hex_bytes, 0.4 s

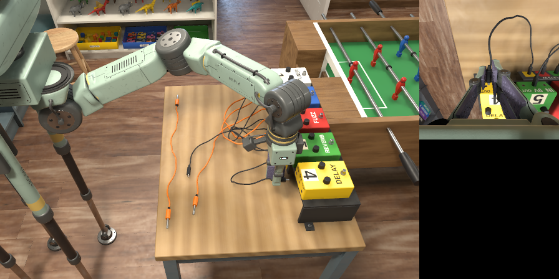R 162 686 514, 5 100 -1, -1 1 100, 11. Base. Camera 843, 0 73 68, 100 0 0

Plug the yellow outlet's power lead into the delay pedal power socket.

6C08C99B57E97F37A0FFF800800800
